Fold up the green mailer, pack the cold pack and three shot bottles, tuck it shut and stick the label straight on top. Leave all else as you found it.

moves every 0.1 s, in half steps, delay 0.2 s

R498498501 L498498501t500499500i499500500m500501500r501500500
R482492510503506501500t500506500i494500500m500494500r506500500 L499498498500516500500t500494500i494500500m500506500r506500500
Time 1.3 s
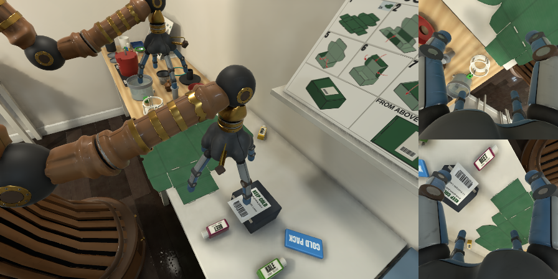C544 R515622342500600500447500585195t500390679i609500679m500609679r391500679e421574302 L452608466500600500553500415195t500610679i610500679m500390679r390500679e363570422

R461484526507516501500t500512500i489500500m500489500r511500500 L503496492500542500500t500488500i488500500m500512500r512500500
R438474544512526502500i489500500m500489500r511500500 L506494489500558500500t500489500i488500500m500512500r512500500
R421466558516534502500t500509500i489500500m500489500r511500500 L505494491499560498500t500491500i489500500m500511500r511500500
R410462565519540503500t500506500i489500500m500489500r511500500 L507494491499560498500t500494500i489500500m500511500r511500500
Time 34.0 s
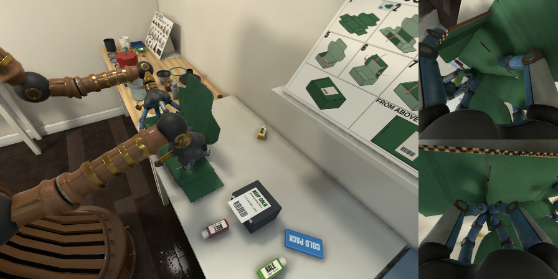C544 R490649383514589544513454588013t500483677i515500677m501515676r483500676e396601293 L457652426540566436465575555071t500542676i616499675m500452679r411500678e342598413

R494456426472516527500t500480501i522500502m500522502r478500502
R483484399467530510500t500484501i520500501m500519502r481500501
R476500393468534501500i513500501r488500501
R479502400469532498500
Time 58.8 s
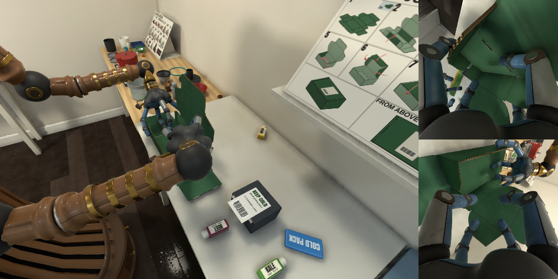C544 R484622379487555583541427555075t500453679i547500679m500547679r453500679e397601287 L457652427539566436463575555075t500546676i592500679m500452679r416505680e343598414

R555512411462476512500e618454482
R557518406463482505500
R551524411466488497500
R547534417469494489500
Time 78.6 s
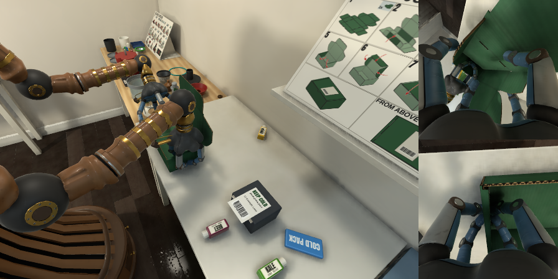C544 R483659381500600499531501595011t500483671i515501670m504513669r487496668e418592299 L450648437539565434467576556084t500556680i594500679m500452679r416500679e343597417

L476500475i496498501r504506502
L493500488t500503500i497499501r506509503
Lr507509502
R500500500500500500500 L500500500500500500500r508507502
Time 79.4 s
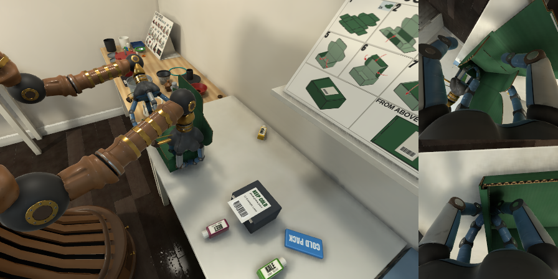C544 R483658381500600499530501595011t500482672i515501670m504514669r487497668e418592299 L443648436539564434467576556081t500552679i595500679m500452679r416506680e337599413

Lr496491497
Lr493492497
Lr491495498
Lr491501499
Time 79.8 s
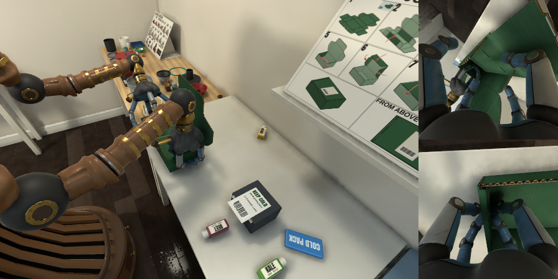C544 R483658381500600499530501595012t500482672i515502670m504514669r486497668e418592299 L443648436539564434467576555081t500552679i595500679m500452679r420498679e337599413

Lr496507501
Lr503509502
Lr505509503
Lr507508502
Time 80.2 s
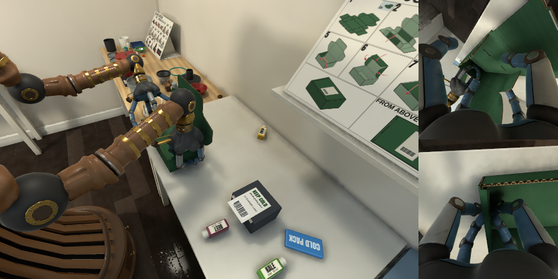C544 R483658381500600499530501595012t500483672i515502670m504514670r487497668e418592299 L443648436539564434467577555081t500552679i595500679m500452679r409497677e337599413

Lr509503502
Lr512497501
R497506497 L494498481r511491501
R495512498503502501500 L487498445r507491500
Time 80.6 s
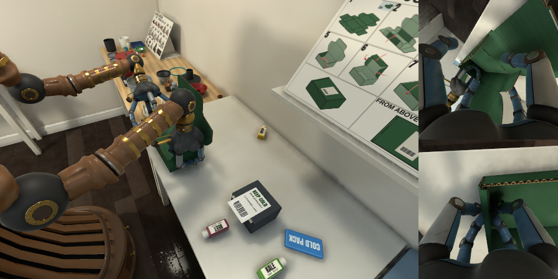C544 R483658381501600499530501595012t500483672i515502670m504514670r487497668e418592299 L443648436539564434467577556081t500552679i595500679m500452679r413506679e337599413

R492516497 L483486444500502500500r502491498
L480460498r496492497
Rm495491495r503502498 L478448544502494504500r494494497
L475456552507480517500r491501499
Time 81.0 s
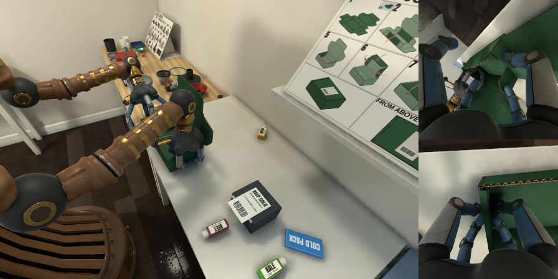C544 R483659381500600500530499595011t500483672i515502670m504514669r487497668e418592299 L441647428539565434467576556081t500552679i595500679m500452679r421499680e333601408

L473470538513466529500r496505501
L475480524517454539500r499506501
L478488516521448543500r502504501
L481490512522444545500
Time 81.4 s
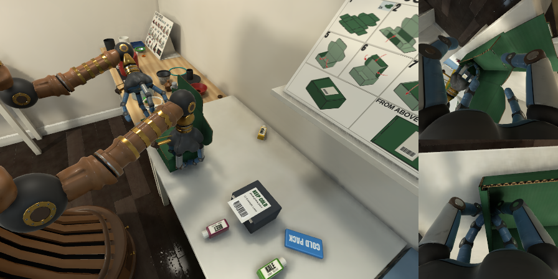C544 R483659381500600500530500595011t500483671i515502670m504514669r487497668e418592299 L435638437540573444451568554081t500552679i595500679m500452679r413496678e331601407

L481494512522444545500
L480496515522444547500
L483496512519452540500
L488496507514468527500
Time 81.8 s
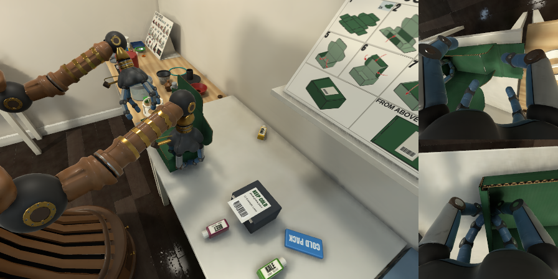C544 R483659381500600500530500595011t500483671i515502670m504514669r487497668e418592299 L430636441530591471414539533081t500552679i595500679m500452679r415500679e329602403

L493498505510482518500
L494498502506486513500
L494498502505486511500
L493498505507486512500
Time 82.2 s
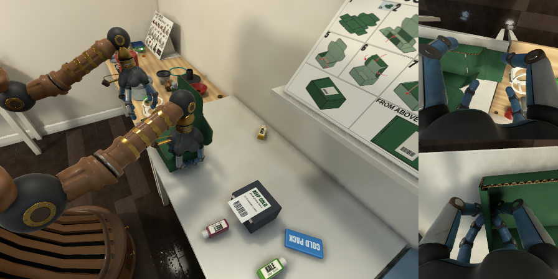C544 R483659381500600500530500595011t500483671i515502670m504514669r487497668e418592299 L427636444514598487402516511081t500552679i595500679m500452679r415500679e332602403

L495498504507486512500
L494498502505486511500e509496520
L496500500504490509500
hold
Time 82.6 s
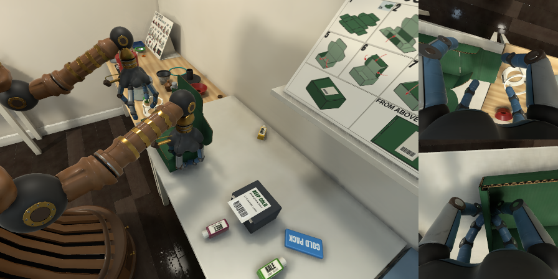C544 R483659381500600500530500595011t500483671i515502670m504514669r487497668e418592299 L426636445507599492400507500081t500552679i595500679m500452679r415500679e334601404

hold
hold
hold
hold
L501498502
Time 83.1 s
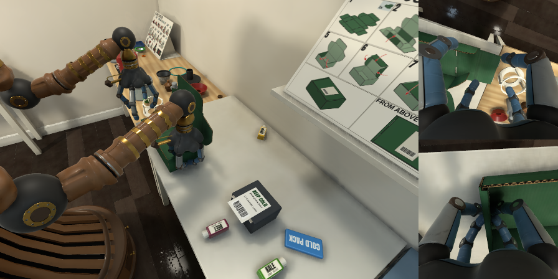C544 R483659381500600500530500595011t500483671i515502670m504514669r487497668e418592299 L425636445503600494400503496081t500552679i595500679m500452679r415500679e335601406

hold
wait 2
Lt500495500i489500501m500490501r513500500
Lm500488502
Li490500501r513500500
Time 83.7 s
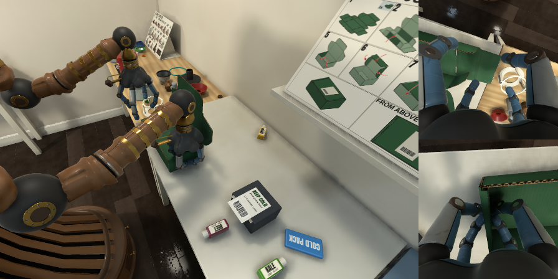C544 R483659381500600500530500595011t500483671i515502670m504514669r487497668e418592299 L425636446503600494400503496081t500552679i595500679m500452679r415500679e335601407

Li492500500m500489500r510500500
Lm500491500r509500501
Li495500499m500491499r509500500
Li496500499m500491499r509500500
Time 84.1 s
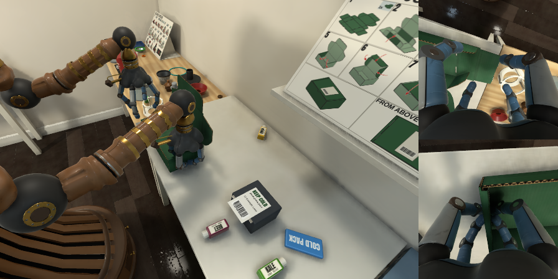C544 R483659381500600500530500595011t500483671i515502670m504514669r487497668e418592299 L425636446503600494400503496090t500547679i582500680m500438680r431500679e335601407

Lm500491499r509500500
Lm500491499r508500500
Lr508500500
Lr508500500
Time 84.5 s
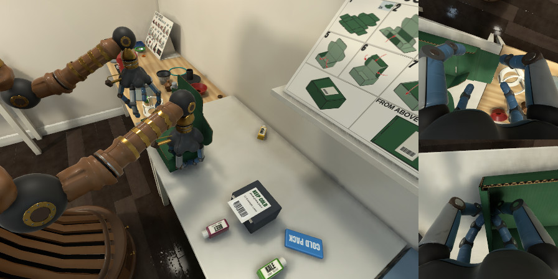C544 R483659381500600500530500595011t500483671i515502670m504514669r487497668e418592299 L425636446503600494400503496100t500547679i577500679m500428679r441500679e335601407

Lr508500500
L497504499
L492534492500498500500
L490568487500494500500
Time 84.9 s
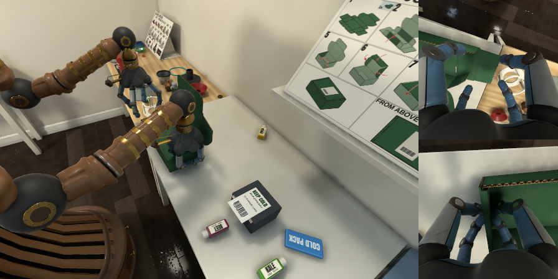C544 R483659381500600500530500595011t500483671i515502670m504514669r487497668e418592299 L425636446503600494400503496105t500547679i577500679m500423679r450500679e335601407

L495584489
L506576499
L521546513499498498500
L534514524e526490535
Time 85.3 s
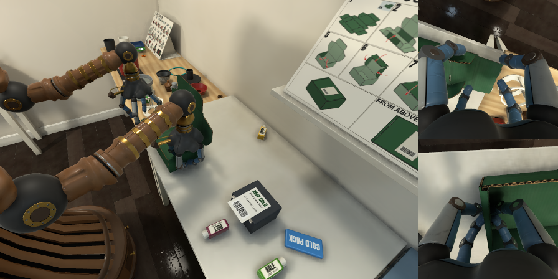C544 R483659381500600500530500595011t500483671i515502670m504514669r487497668e418592299 L425651444503600494400503494105t500547679i577500679m500423679r452500679e331602403

L543496525502504499500
L545494518501512497500
L554496490498530494500i500498500
R497514497 L561496465496544491500i500497501
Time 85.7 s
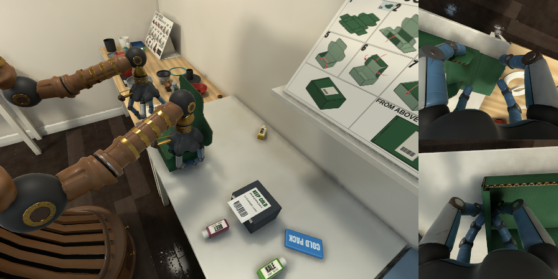C544 R482659381500600500530500595011t500483671i515502670m504514669r486497668e418592299 L433654449503600494400503495105t500547679i577501679m500423679r452500679e336600409

L558496442491536489500i501495501
L551498430488518488500i503493501m501499500
L546498430i507491500
L542496430i510491499m504498500
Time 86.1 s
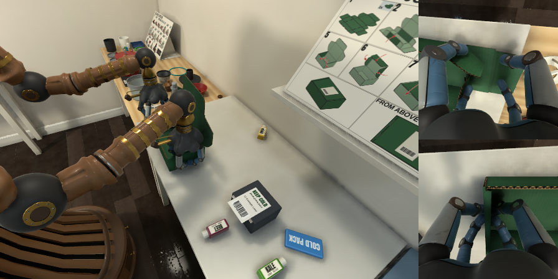C544 R483659381500600500531500595011t500483671i514502669m503513669r486496668e418592299 L445654441507599488403509521105t500547679i573505679m499423679r452500679e343598413

Ri492497496m498492496 L529496451499498498500i505497498m504497500
Rr505505498 L517498469i501500498
L509498485i497502499m501497500
L500498500t500499500i492503500m498498500
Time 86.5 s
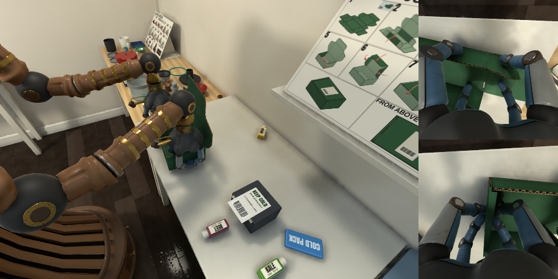C544 R483659381500600500531500595010t500484671i514503669m502513669r485495668e418592299 L453653429509599486403512522106t500548679i583498679m502422679r452500679e346597412

L486492523501498502500t500497500i488502501m495499500
L470486548503498503500t500496500m492501500
L455480574505500502500
L447480590506500498500
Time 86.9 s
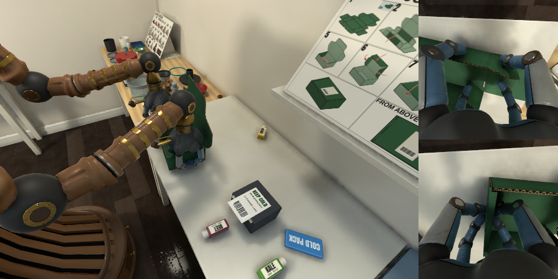C544 R483659381500600500531500595010t500484671i514503669m502514669r485496668e418592299 L452652430508599486403511522106t500547679i576502678m500421679r452500679e346597412

Ri492496496m499492496 L448488596503498477500t500502500i506498500m505501500
L456498595503496455500m505501500
Ri492497496m498492496 L464502579502496454500
L473502559502496464500t500501500
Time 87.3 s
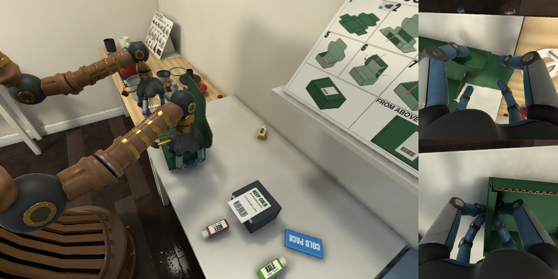C544 R483659381500600500531500595010t500484671i514503669m502513669r485495668e418592299 L442649450520597489405522522104t500546679i573501679m498422679r452500679e339599411

L486502532502498480500
hold
L500498500
hold
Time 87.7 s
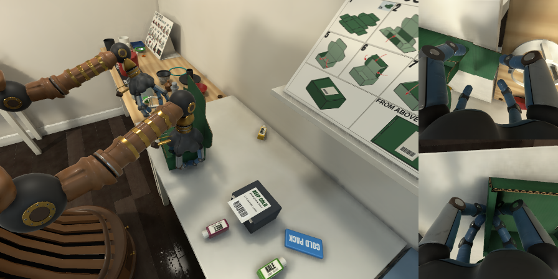C544 R483659381500600500531500595010t500484671i514503669m502513669r485496668e418592299 L438649460541590490412543521105t500547679i577500679m500422679r452500679e328602404

L499496498
L490478491
L480460485499498503500
R495514498500494500500 L473454472498494512500
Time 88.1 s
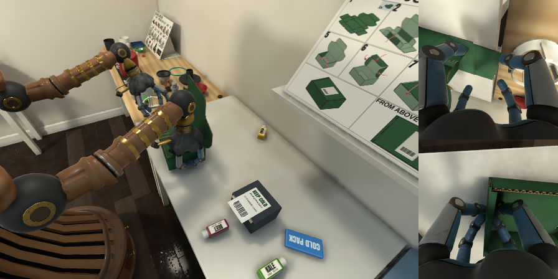C544 R483659381500600500531500595010t500484671i514503669m502513669r485495668e418592299 L438649460541591491412542521105t500547679i577500679m500422679r452500679e327602404

R495514498500486500500 L470458461499488522500
R495516498500482500500 L470470456499480533500
R495516498501482502500 L472480455498476542500
R496516500499484503500 L475488456497476545500
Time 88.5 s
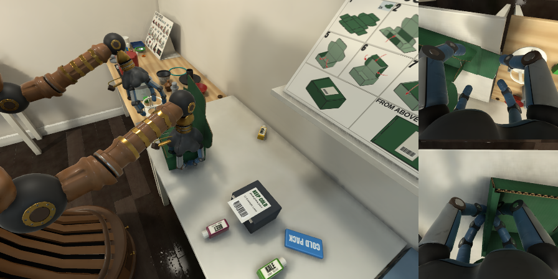C544 R483659381501600500525500597010t500484671i514504669m501513669r485495668e418592299 L431639454532594493407533514105t500547679i577500679m500422679r452500679e327603402

R496516500498484501500 L478490464497478538500
R495514498500490500500 L485494476498486525500
L494498492
Rt500506498i490495496m500490496r507507498
